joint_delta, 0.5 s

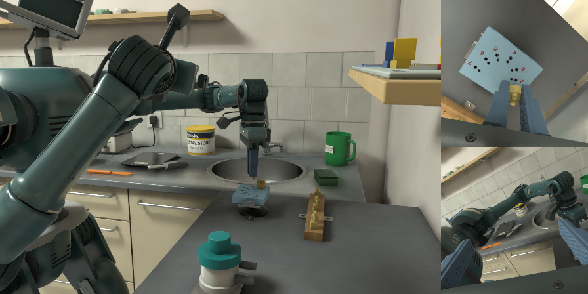R joints 60 31 -24 102 -47 77 -25, 387 -60 365, -32 95 -7, 93 30 -23, 110. L joints 86 56 -78 107 -90 98 -100, 442 260 107, 0 0 -100, -50 86 0, 15. Torso joints 406. Base. Camera 722 -662 384, -36 91 -22, 93 37 -1

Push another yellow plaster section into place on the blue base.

L480503492507481477499485 B500500500
